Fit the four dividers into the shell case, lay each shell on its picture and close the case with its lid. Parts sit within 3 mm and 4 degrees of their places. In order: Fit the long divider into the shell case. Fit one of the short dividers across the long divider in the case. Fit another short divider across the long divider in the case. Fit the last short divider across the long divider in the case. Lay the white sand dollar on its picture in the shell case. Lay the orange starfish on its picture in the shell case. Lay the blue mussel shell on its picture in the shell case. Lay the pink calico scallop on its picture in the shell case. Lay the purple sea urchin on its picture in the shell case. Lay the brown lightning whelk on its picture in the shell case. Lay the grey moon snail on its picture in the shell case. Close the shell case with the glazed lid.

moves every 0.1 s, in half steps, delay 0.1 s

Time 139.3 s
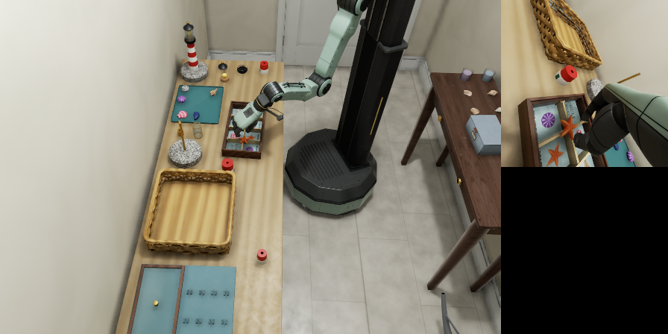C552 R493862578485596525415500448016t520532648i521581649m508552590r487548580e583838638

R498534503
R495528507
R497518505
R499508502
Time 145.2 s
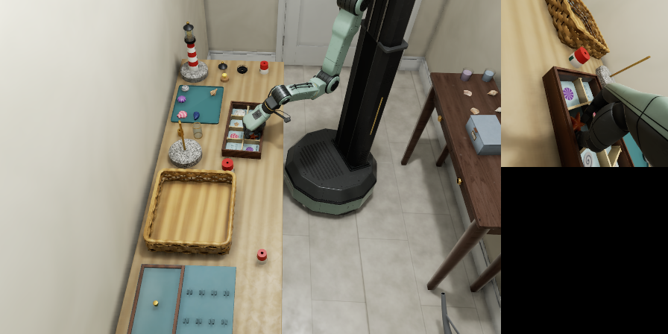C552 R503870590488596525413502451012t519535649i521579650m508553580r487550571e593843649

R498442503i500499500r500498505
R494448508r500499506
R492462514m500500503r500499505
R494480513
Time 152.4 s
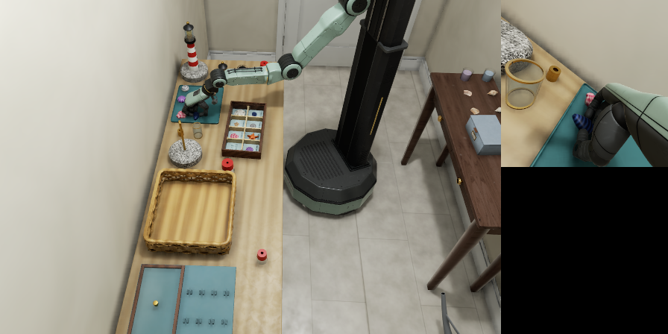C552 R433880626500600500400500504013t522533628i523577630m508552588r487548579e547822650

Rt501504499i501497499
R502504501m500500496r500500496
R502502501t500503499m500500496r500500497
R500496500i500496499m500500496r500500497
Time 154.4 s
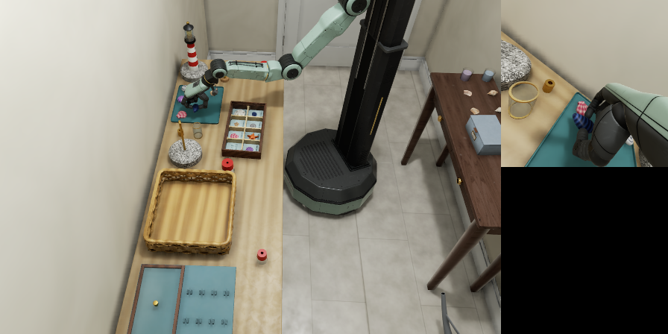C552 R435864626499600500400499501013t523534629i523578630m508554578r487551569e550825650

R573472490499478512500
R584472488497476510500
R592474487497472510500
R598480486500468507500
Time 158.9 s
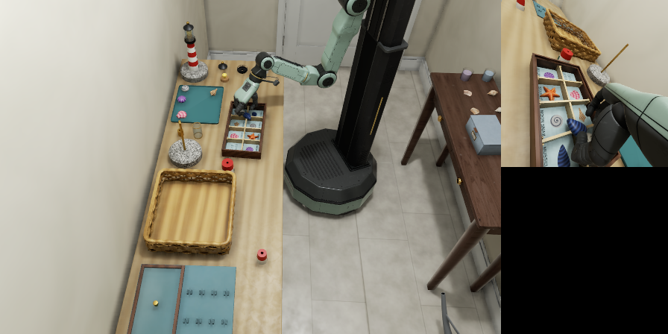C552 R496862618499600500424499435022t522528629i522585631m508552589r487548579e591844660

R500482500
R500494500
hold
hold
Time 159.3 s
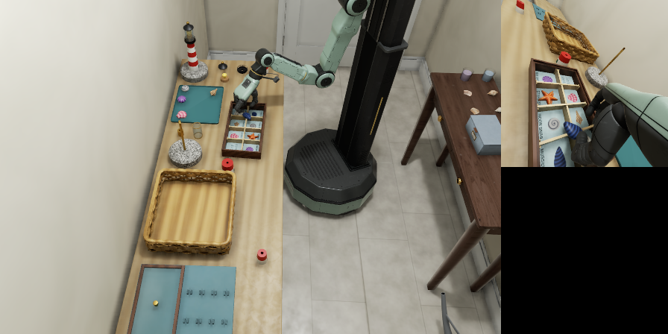C552 R496860618499600500424499435022t522528629i522585631m508552589r487548579e590844659

hold
Rt500499501i499501502
Rt501494509i498509511
Rt501479518i497524518
Rt501468517i498531514
Rt498469508i500524506
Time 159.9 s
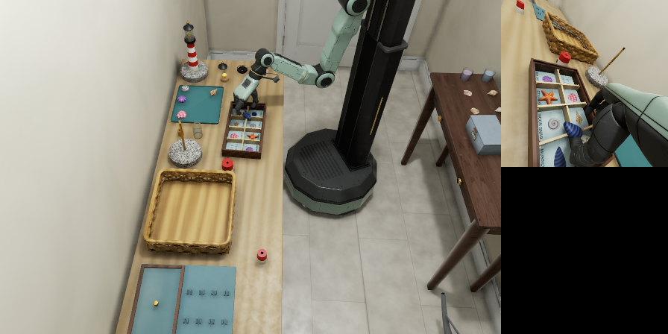C552 R496860618499600500424499435055t523507647i519610649m508552589r487548579e590844659

Rt497482501
Ri500506499
Rt498496499
hold
Rt499503501i500499500
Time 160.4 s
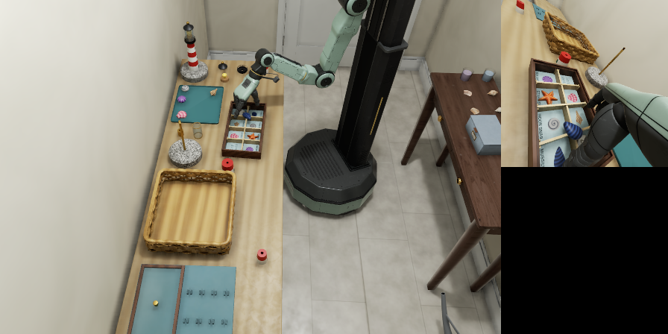C552 R496860618499600500424499435082t519487647i519625648m508552589r487548579e590844659

R502498501t500509501i500496501
R502496501501502498500t500512501i500493501
R500496503t500512500i500491501
Rt500510500i500490501
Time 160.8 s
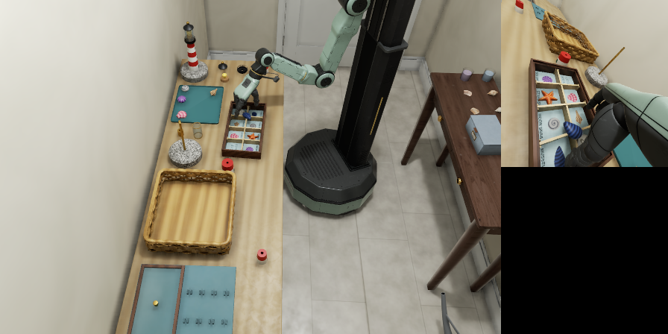C552 R496859618500600500423500436065t519500649i519616650m508552590r487548579e589843659

R500500500t500510500i500490500
Rt500511500i500490500
Rt500511500i500490500
Rt500511500i500490500
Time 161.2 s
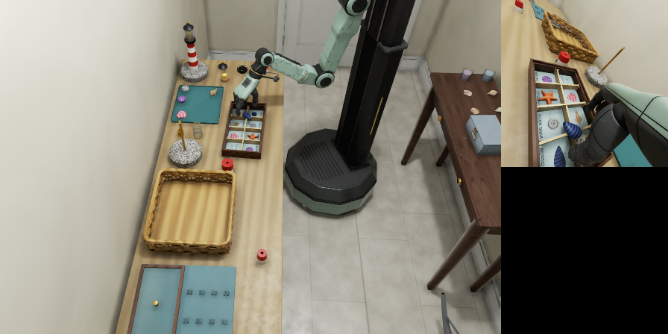C552 R496859618500600500423500436046t519513649i519603650m508552590r487548579e589843659

Rt500509500i500489500
Rt500509500i500489500
Rt500509500i500489500
Rt500500499i500497500
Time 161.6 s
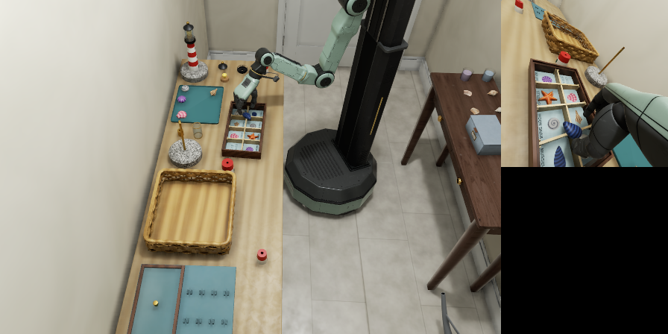C552 R496859618500600500423500436027t519524649i520589650m508552589r487548579e589843659

Rt501511498i502487498m500500498r500500498
Rt501500500i500497500m500500501r500500501
Rt500502501i500498500m500500501r500500501
Rt500505499i500493499m500500499r499500500
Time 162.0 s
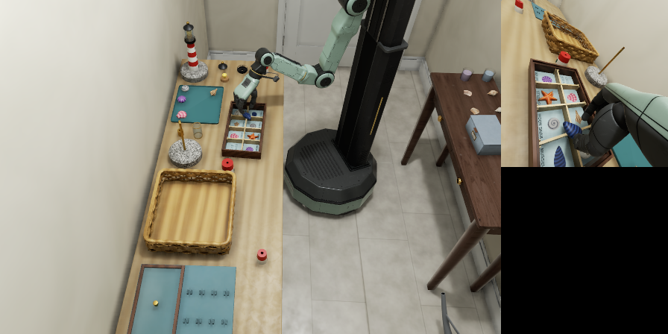C552 R496859618500600500423500436021t520528649i520584650m508552590r487548580e589843659

Rt500499500i499500500m500501500r499500500
Rt500499500m500500501r500500501
R500504500m500500501r501500501
R500516500
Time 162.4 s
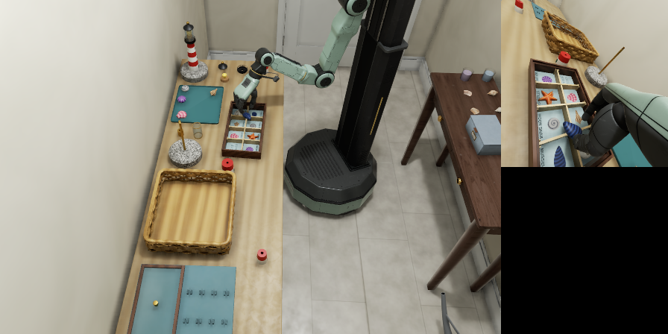C552 R496860618500600500423500436020t520529648i520583650m508552590r487548580e589843659

R500528500498500499500
R498534499
R498532499
R500524500
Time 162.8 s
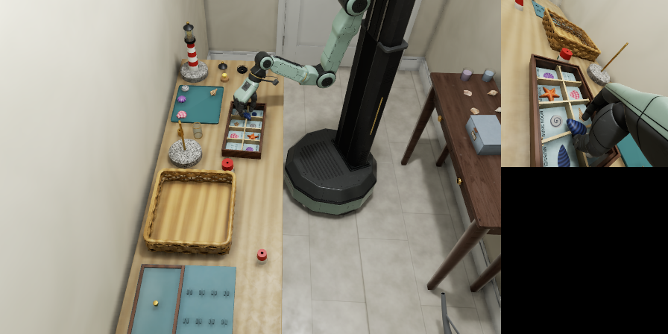C552 R496866618501600500423500436020t520528648i520583650m508553590r487548580e592844660

R502514501
R500508500
hold
hold
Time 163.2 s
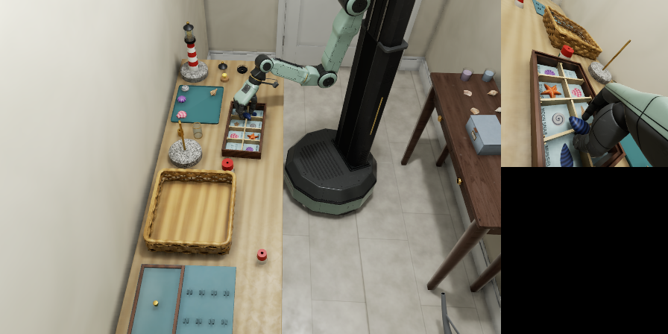C552 R496868618501600500423500436020t520528648i520583650m508553590r487548580e593844660

hold
Rt500503500i500497500
Rt500505500i501495500
hold
Rt500504500i501495500
Rt500503500i500495500
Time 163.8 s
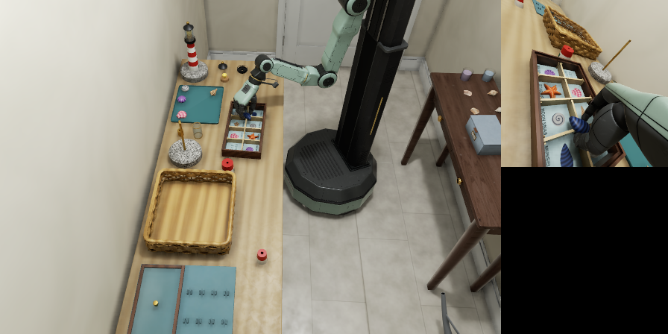C552 R496868618501600500423500436013t520533649i521579650m508552589r487548580e593844660

Rt500501500i500498500m500500499r500500499
R500496500m500500498r500500497
R500490500i500499499m500500497
R500482500t500504499i500496499m500500497r500500497
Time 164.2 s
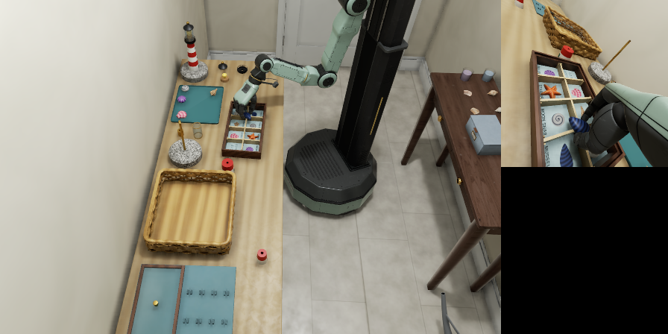C552 R496867618501600500423500436014t520532649i521578650m508553588r487549578e592844660

R500474500
R500474500
R500484500
hold
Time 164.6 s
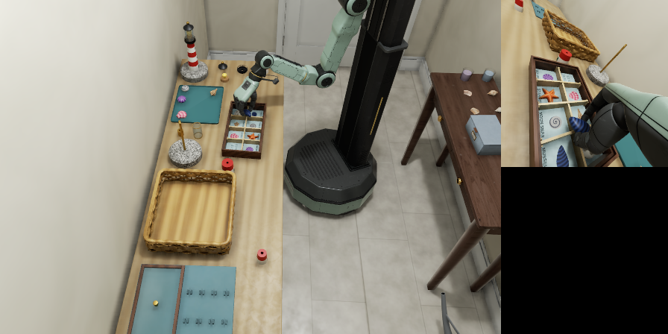C552 R496862618500600500423500436013t520533649i520578650m508553586r487549576e590844660

hold
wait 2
R505498503500508500500
R510498507500518500500
R512496511498526499500
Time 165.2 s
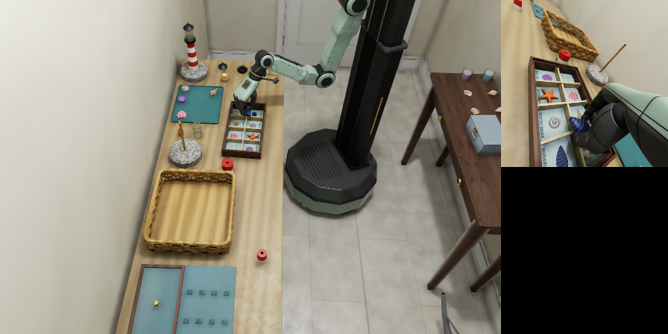C552 R497862618501600500419500441013t520533649i520578650m508553586r487549576e592844660

R515496513498532499500
R517498514500534500500
R517498514500536500500
R517498514500536497500
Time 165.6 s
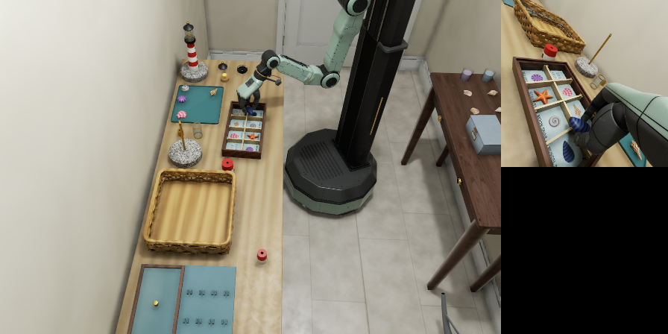C552 R500861622501600498407500464013t520533649i520578650m508553586r487549576e598845661

R517500514500536497500
R514500515500536497500
R515502513500534497500
R517502514502534497500
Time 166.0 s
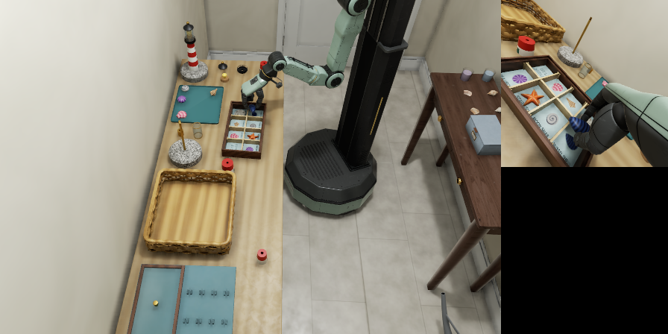C552 R504861625502600497400502491013t520533649i520578650m508553586r487549576e602845661

R517502514502534497500
R512502511500526497500
R508504506500518497500
R503502502
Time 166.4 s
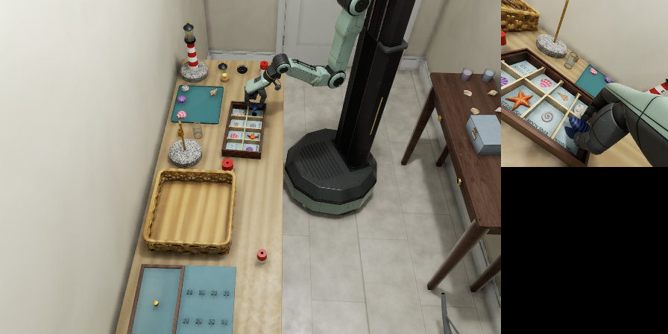C552 R507861627503600496401504512013t520533649i520578650m508553586r487549576e603845661

R502500501501502498500
R500500500
hold
hold
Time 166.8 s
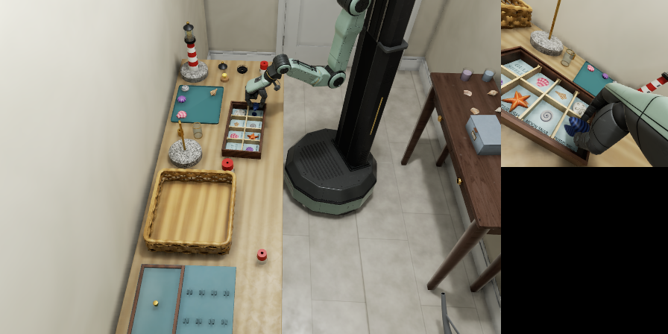C552 R507861627504600497401504513013t520533649i520578650m508553586r487549576e603845661

hold
R500514500
R500530500
R500536500
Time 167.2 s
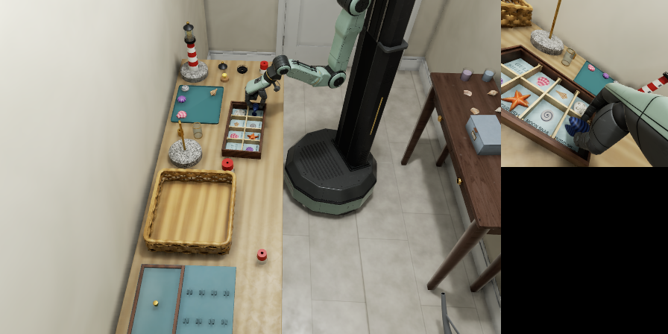C552 R507865627504600497401505513013t520533649i520578650m508553586r487549576e604846662

R500532500
R500524500
R500514500
R500508500
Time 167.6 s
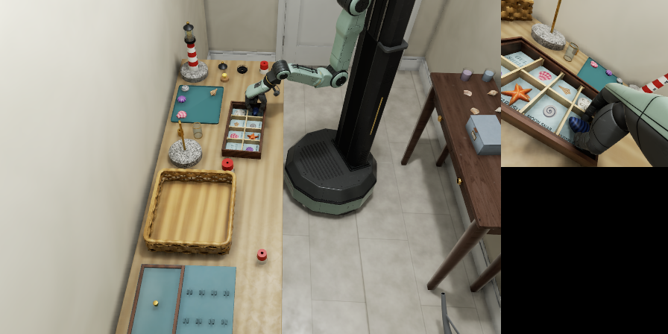C552 R507870627504600497401505513013t520533649i520578650m508553586r487549576e606846663

hold
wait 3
Rt500502500i500498500
Rt500499500i500499500
Ri500501500
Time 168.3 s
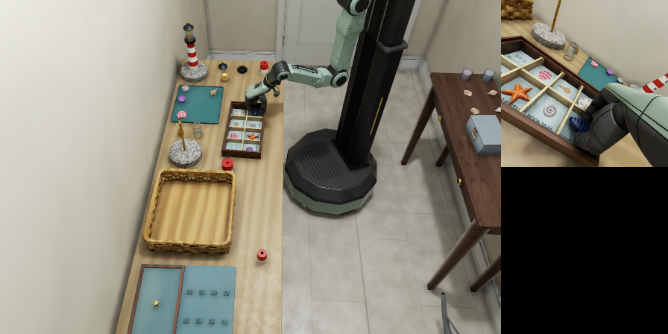C552 R507870627504600497401504513013t520533649i520578651m508553586r487549576e607846663

Rt500499500
Rt500499500i500502500
hold
R500494500t500501500m500500502r500500502
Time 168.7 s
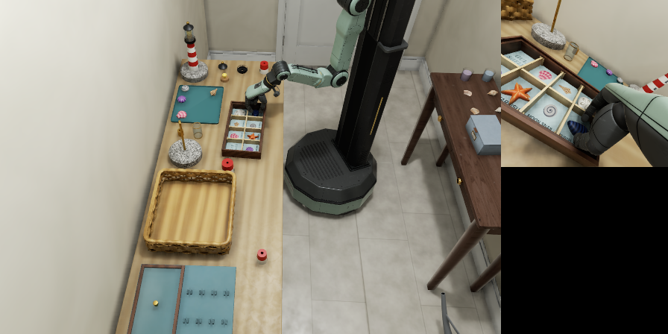C552 R507870627504600497401504513015t519531649i521579650m508552586r487549576e607846663

R500480500502500501500t500501500m500500503r500500503
R502462501
R501444506502500504500m500500502
R501444516504500505500r500500501
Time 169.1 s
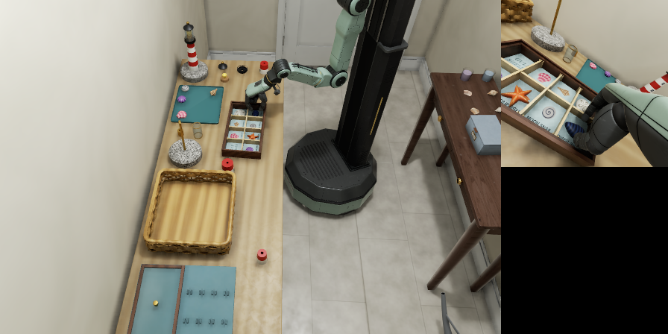C552 R507862628502600498401502513015t519532649i520580651m508552589r487549579e604846662

R505462528504500505500
R506480526
R504492512502500501500
hold
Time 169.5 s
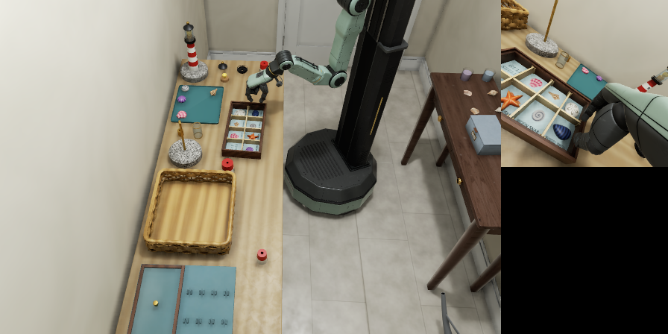C552 R508856632500600499401500513015t519532649i520580651m508552589r487548580e605846662

hold
R499500502
hold
R500500500
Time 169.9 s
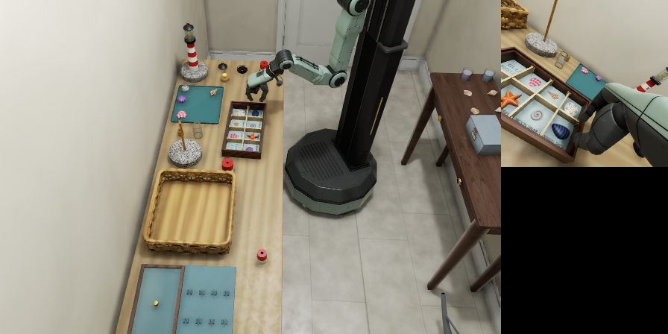C552 R508856633500600500401500513015t519532649i520580651m508552589r487548580e605846662

hold
hold
R500490500
R502480501
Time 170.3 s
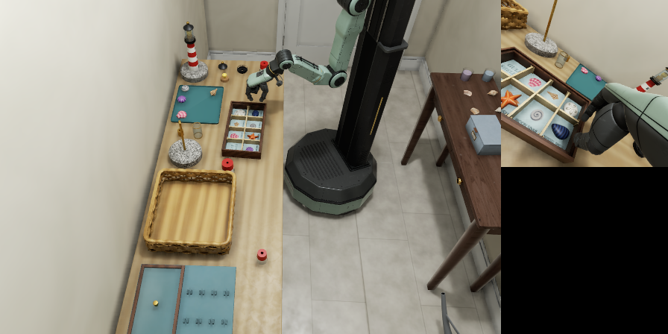C552 R508856632500600500401500513015t519532649i520580651m508552589r487548580e604846662

R500478500
R500482500
R500488500
hold
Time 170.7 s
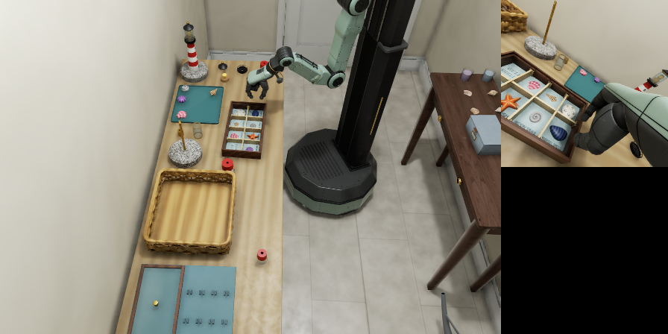C552 R508851633500600500401500513015t519532649i520580651m508552589r487548580e602845661

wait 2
Rt500498500i500502500
Rt500489502i499513502
Rt499474502i498529501
Rt500465500i499534499
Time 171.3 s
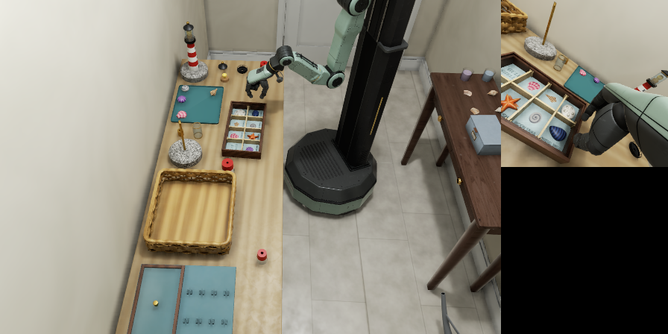C552 R508851633500600500401500513026t519525650i520589652m508552589r487548580e602845661

Rt501470498i501530496
Rt501480496i501517496
hold
hold
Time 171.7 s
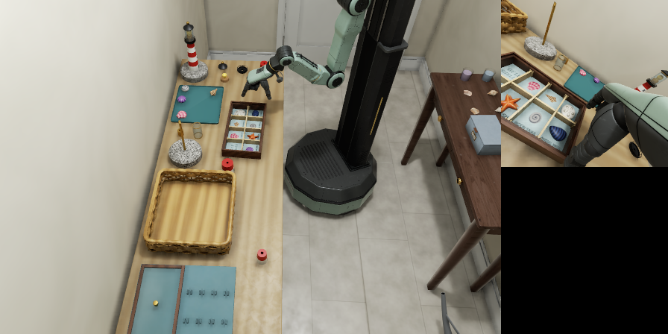C552 R508851633500600500401500513079t520489648i520622649m508552589r487548580e602845661

Ri500503499
Rt500499500
R487496498499500504500
R469488495496500512500
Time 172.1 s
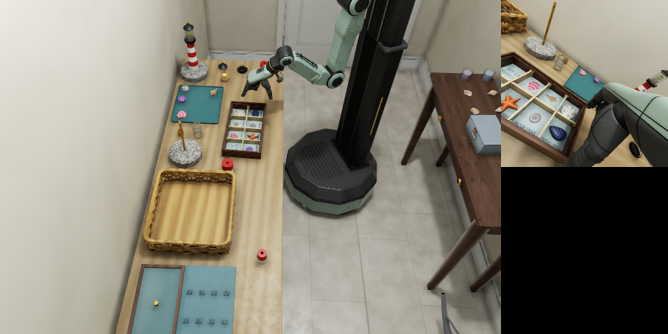C552 R507851632499600500401499513081t520487647i520623649m508552589r487548580e601845661

R447480492492500521500
R426474490491498530500
R413476488491498530500
R407478486493498527500
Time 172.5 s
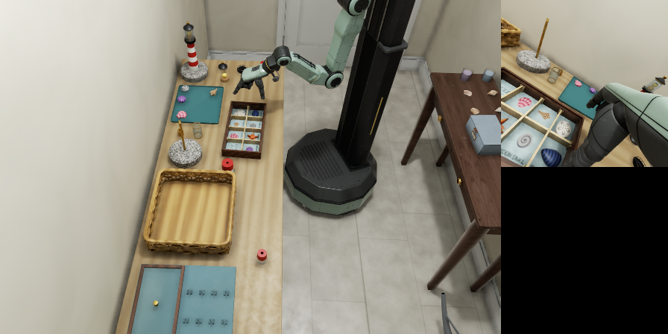C552 R491846630480598494403481513082t520487647i520623649m508552589r487548580e598845660

R401486484495498521500
R399494483495498514500
R398500484497498508500
R398502484499498504500
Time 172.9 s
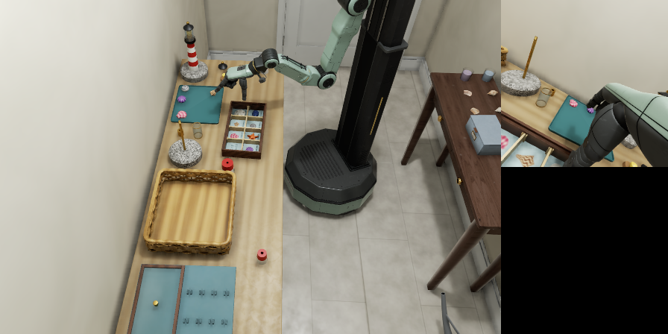C552 R471844627471595491405472512082t520487647i520623649m508552589r487548580e585842656

R397506483501498498500
R397512483502498494500
R406516485504498488500
R417520485506496482500
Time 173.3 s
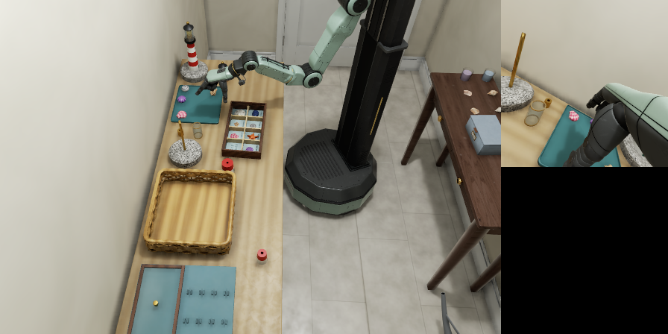C552 R447846623476597492403477510082t520487647i520623649m508552589r487548580e565834651

R426522487506496477500
R436522489506498475500
R443520491506498475500
R450522491505498479500
